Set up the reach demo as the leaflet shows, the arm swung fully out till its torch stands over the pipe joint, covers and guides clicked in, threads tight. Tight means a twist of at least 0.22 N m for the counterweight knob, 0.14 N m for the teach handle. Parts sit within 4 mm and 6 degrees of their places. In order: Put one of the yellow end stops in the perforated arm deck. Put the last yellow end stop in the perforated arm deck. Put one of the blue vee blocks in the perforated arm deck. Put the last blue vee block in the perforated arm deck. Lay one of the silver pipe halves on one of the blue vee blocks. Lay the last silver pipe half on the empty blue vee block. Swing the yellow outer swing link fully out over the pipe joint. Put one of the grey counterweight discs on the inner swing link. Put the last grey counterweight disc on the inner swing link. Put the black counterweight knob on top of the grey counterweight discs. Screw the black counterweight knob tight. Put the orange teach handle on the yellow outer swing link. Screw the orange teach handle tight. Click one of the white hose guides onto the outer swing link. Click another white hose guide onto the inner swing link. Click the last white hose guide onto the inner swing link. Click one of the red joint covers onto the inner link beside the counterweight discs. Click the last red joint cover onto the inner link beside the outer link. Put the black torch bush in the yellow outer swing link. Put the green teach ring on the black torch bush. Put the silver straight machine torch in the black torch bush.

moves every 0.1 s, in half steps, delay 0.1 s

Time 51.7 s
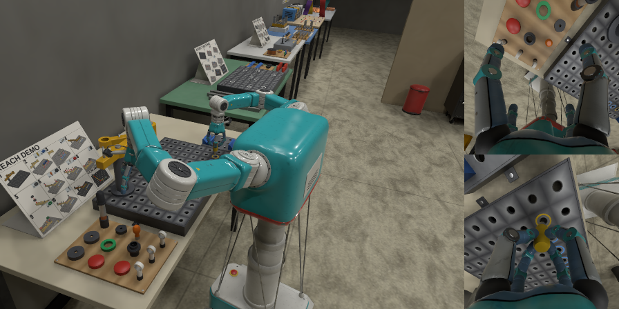C530 R496702617498600499502499400018t500485622i516500622m500516623r484500623e553654660 L438659471500600500413500549126t500573623i573500623m500427623r427500623e474616408

R504520498m498477486
R501510498m498477486
Rm498477486
Rm498477486
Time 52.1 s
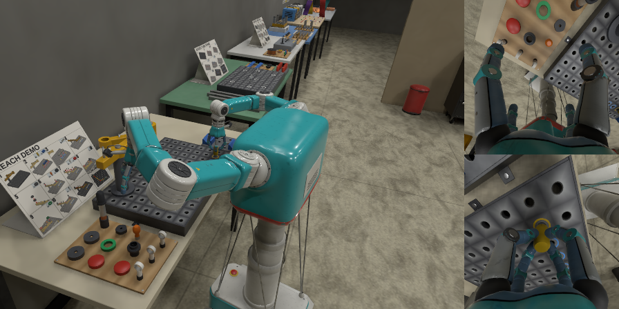C530 R496706617498600499503499400018t500485622i516500622m500516623r484500623e554657660 L438659471500600500413500549126t500573623i573500623m500427623r427500623e474616408

Rm498477486
Rm498477487
R500504500m498477487
R500514500m498477487e500502500
R503516500m498477486
R503510500m498477486
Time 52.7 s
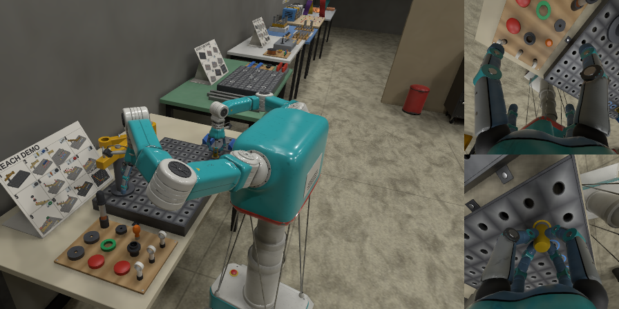C530 R496709617498600499503499400018t500485622i516500622m500516623r484500623e554657660 L438659471500600500413500549126t500573623i573500623m500427623r427500623e474616408

R503504500m498477486
Rm498477487
Rm498477487
Rm498477486
Rt500512493i483500490m498482490r519500490
Rt500504498i494500497m499493497r507500497
R502496501t500499500i501500500m500501500r499500500
Rt500498500i502500500m500502500r498500500
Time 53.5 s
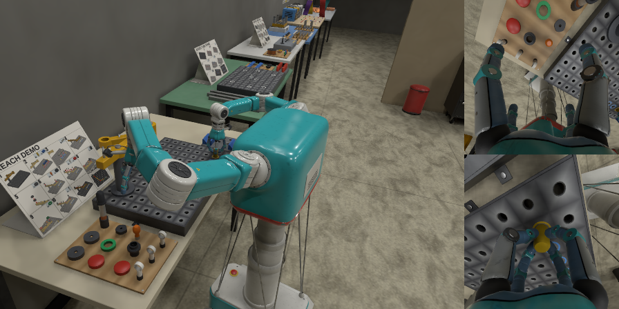C530 R496710617498600499503499400019t500485622i516500622m500517623r484500623e554658660 L438659470500600500413500549126t500573623i573500623m500427623r427500623e474616408

Rt500497500i503500500m500503500r497500500
R501498498499500502500t500496500i504500500m500503500r496500500
Rt500494500i506500500m500505499r494500499
Rm500504500r495500500
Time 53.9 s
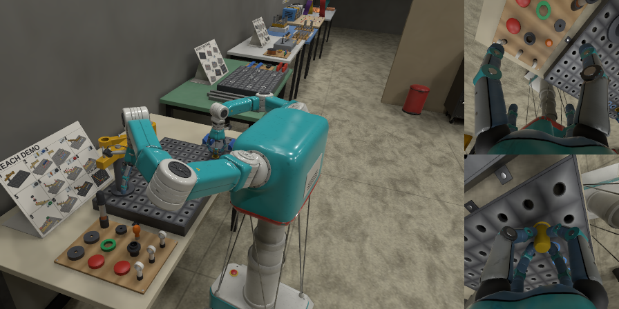C530 R496710617498600499503499400025t500481623i519500622m500520623r481500623e554658660 L438659471500600500413500549126t500573623i573500623m500427623r427500623e474616408

Rr497500500
R502492501t500495500i505500500m500505500r495500500
R502478501t500488500i512500500m500512500r488500500
R503464502t500480501i520500501m500520500r480500500
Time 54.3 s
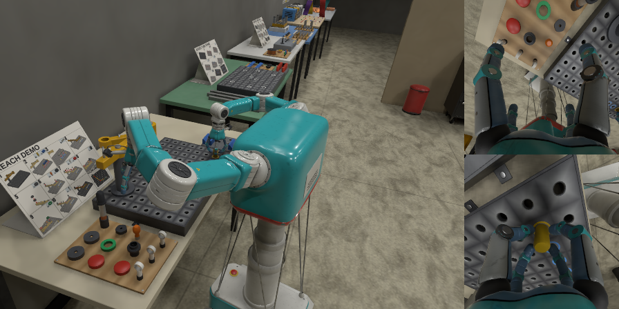C530 R496710617498600499503499400035t500476623i524500623m500524623r476500623e555658660 L438659471500600500413500549126t500573623i573500623m500427623r427500623e474616408

R509458511500496500500t500475500i525500500m500525500r475500500
R520458527501490498500t500480500i521500500m500521500r479500500
R536470553501480498500m500514500
R550480572503474500500
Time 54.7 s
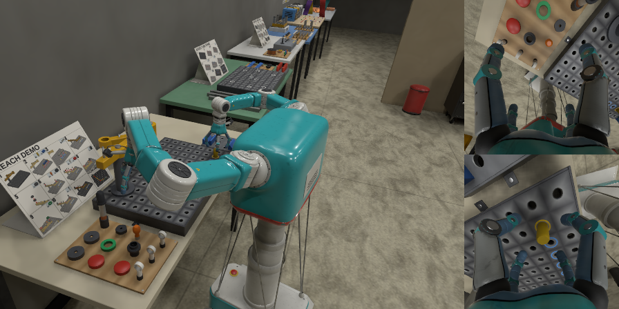C530 R498702620498600499506499400084t500450623i548500623m500548623r452500624e557653662 L438659470500600500413500549126t500573623i573500623m500427623r427500623e474616408

R557490582503470500500i503500500
R557494582501470498500
R555496578501470498500
R550498572501470498500r499500500
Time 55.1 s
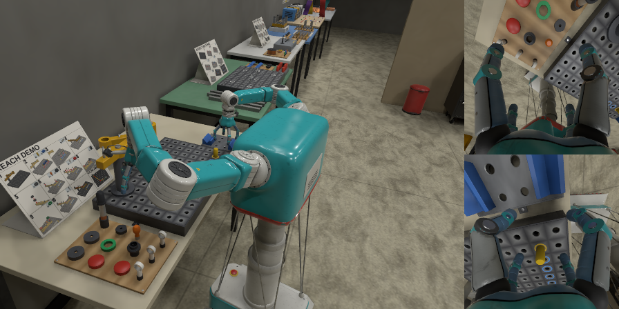C530 R510700636499600500527500404095t500446623i554500623m500554623r446500623e575648667 L439659471500600500413500549126t500573623i573500623m500427623r427500623e474616408

R542502562501476498500
R536504550501482498500
R527506538
R519506525
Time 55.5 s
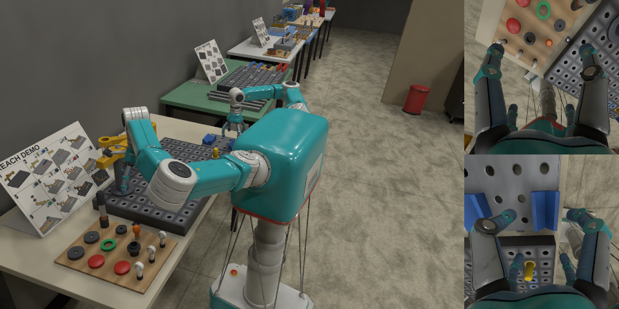C530 R519701649500600500544500410095t500446623i555500623m500554623r446500623e588643667 L438659471500600500413500549126t500573623i573500623m500427623r427500623e474616408

R511504512
R504500505502500501500
hold
R501496498
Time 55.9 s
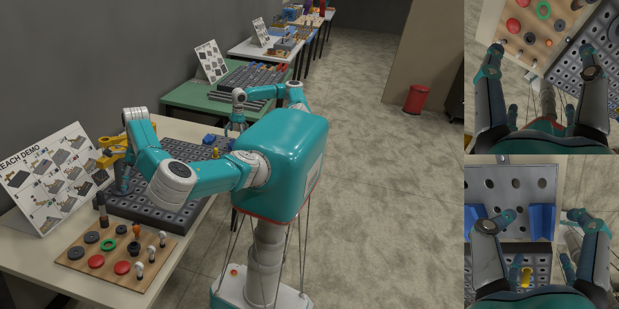C530 R521702653500600500545500410095t500446623i555500623m500555623r445500623e591643667 L438659471500600500413500549126t500573623i573500623m500427623r427500623e474616408

R501500498
R501516496
R503536492
R503550492
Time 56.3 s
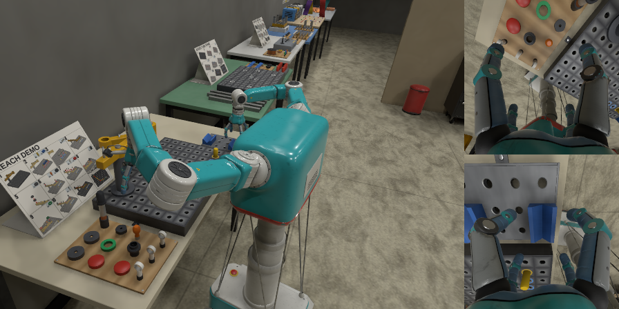C530 R521705653500600501545500411095t500446623i555500623m500555623r445500623e591643667 L439659470500600500413500549126t500573623i573500623m500427623r427500623e474616408

R501554496
R501546498e497514500
R501530498e497506500
R501514498499498502500e498508499
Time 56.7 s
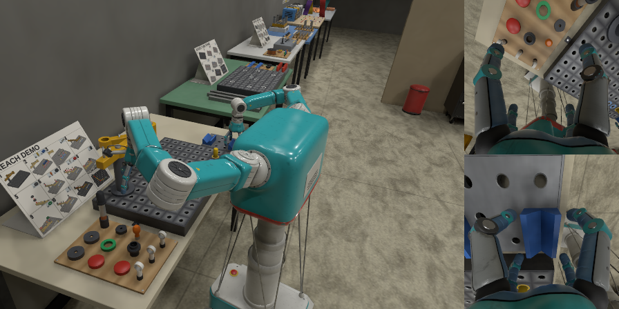C530 R522716652500600500545500410095t500446623i555500623m500555623r445500623e590648667 L438659471500600500413500549126t500573623i573500623m500427623r427500623e474616408

hold
R502496501500500500500
hold
R500496500t500504500i496500500m500497500r504500500
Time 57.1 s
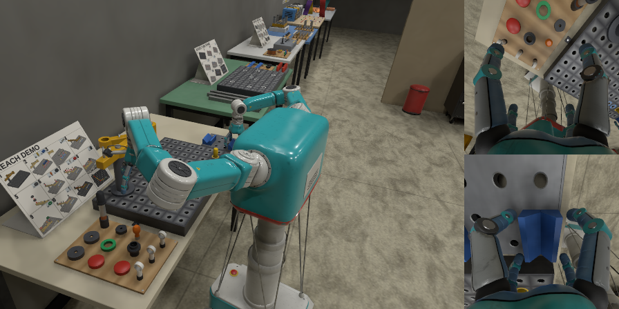C530 R522717652500600500545500411095t500446623i555500623m500555623r445500623e590649667 L438659470500600500413500549126t500573623i573500623m500427623r427500623e474615408

R500496500t500505500i495500500m500496500
R499494502i495500500m500496500r504500500
Ri495500500m500496500r505500500
Rt500501500i495500500m500496500
Rt500502500i495500500m500496500r505500500
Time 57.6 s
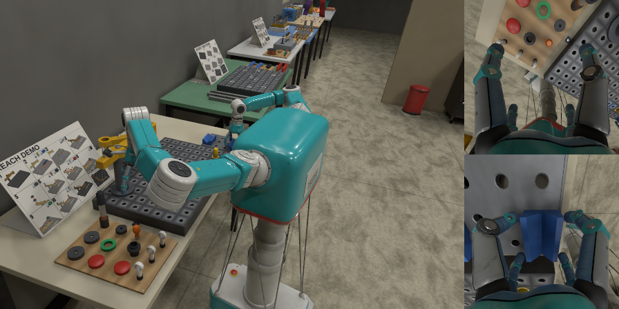C530 R521717652500600500545500411087t500450623i549500623m500551623r450500623e590649667 L438659470500600500413500549126t500573623i573500623m500427623r427500623e474615408

Rt500502500i495500500m500495500r505500500
Rt500503500i495500500m500495500r505500500
Rt500504500i499500500m500495500r505500500
Rt500505500i501500500m500495500r500500499
Rt500505500i501500500m500501500r499500500
Ri493500499m500494499r507500499
Rt500513498i479500496m500480496r521500496
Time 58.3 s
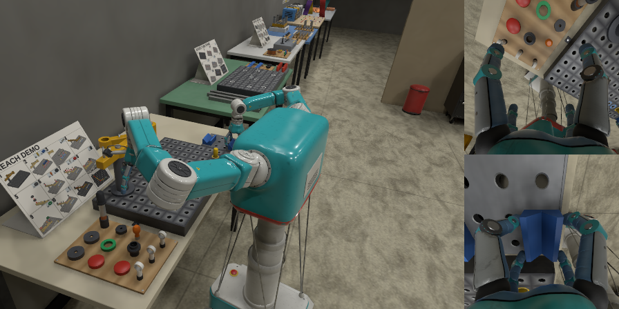C530 R521717652500600500545500411075t500456623i544500623m500544623r456500623e590649667 L438659471500600500413500549126t500573623i573500623m500427623r427500623e474615408

Rt500522495i467500491m500466490r532500491
Rt500524493i466500489m500464488r534500489
hold
Rt500523494m500466489
R501494498t500522494
R501486498
R503476500
R502464501
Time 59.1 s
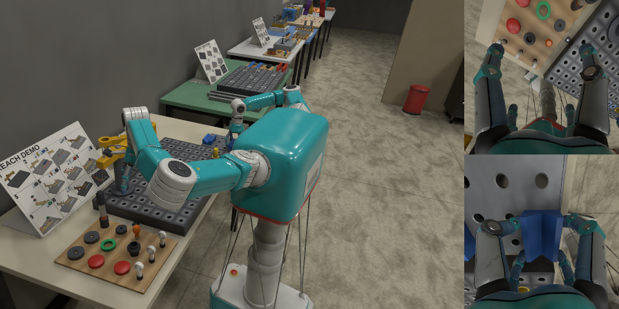C530 R522716652500600500545500411070t500458623i542500623m500542623r458500623e590649667 L438659471500600500413500549126t500573623i573500623m500427623r427500623e474615408

R500456500
R500456500
R500464500
R501478498
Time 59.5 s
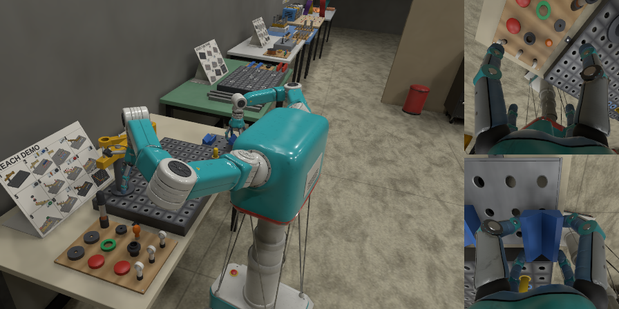C530 R522708652500600500545500411070t500458623i542500623m500542623r458500623e591645667 L438659471500600500413500549126t500573623i573500623m500427623r427500623e474615408

R501488498
hold
hold
R498476499
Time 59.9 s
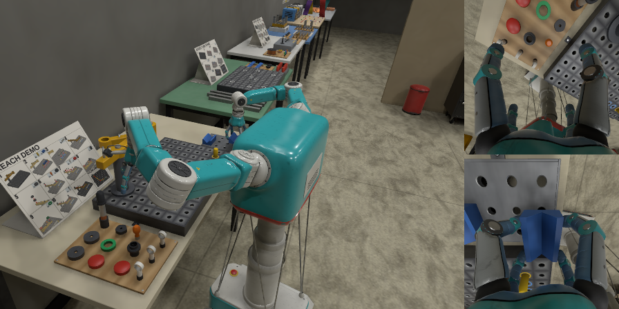C530 R522707652500600500545500411070t500458623i542500623m500542623r458500623e591644667 L438659471500600500413500549126t500573623i573500623m500427623r427500623e474615408

R492454497
R480436491
R465430480
R445432466
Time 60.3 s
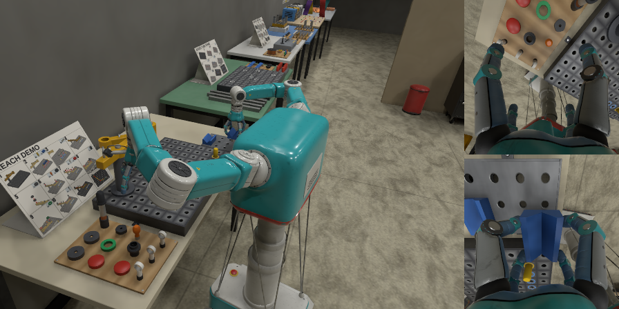C530 R518698651500600500545500411070t500458623i542500623m500542623r458500623e589642667 L439659471500600500413500549126t500573623i573500623m500427623r427500623e474615408

R431442452
R426456435
R428472425498500499500
R433486418i467501489r533501489
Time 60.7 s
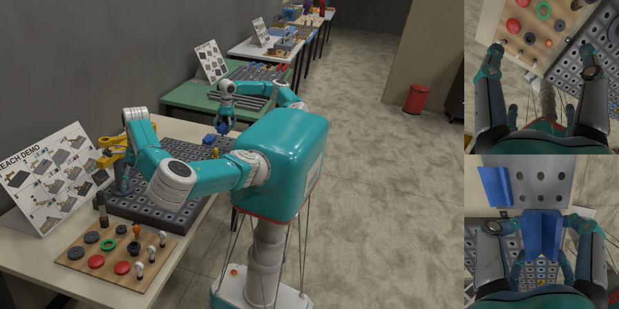C530 R504687640500600500545500411070t500458623i542500623m500542623r458500623e572643667 L438659471500600500413500549126t500573623i573500623m500427623r427500623e474615408

R436496413i467501489r533501489
R443504408i467501489r533501489
R450510404i467501489r533501489
R459516402i467501489r533501489
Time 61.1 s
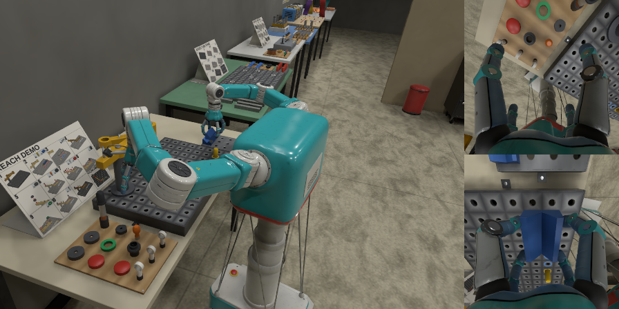C530 R490688621501600500545499411070t500458623i542500623m500542623r458500623e552646660 L438659471500600500413500549126t500573623i573500623m500427623r427500623e474615408

R464518401i467501489r533501489
R471522399i467502489r533501489
R479522397i467502489r533502489
R487522400i467502489r533502489
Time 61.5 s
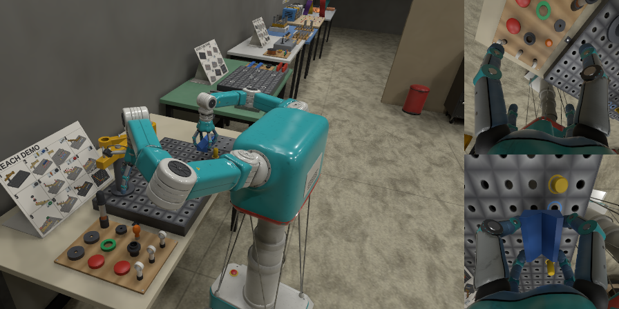C530 R482694600500600500545500411070t500458623i542500623m500542623r458500623e535650650 L438659471500600500413500549126t500573623i573500623m500427623r427500623e474615408

R494522405i467502489r533502489
R502518418i467502489r533502489
R508514433i467502489r533502489
R510510448i467502489r533502489
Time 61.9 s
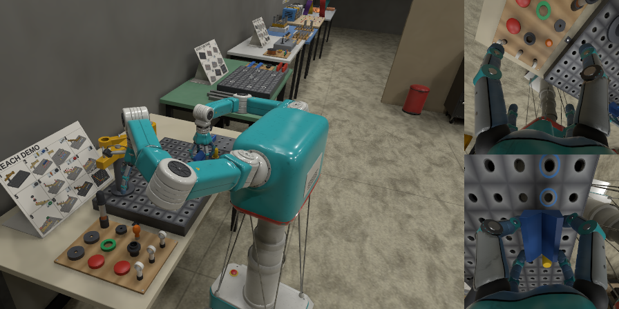C530 R481699581500600500545500411070t500458623i542500623m500542623r458500623e524654639 L438659470500600500413500549126t500573623i573500623m500427623r427500623e474615408

R511510464498500499500i467502489r533502489
R505504482i467502489r533502489
R503498495i467502489r533502489
Ri467502489r533502489
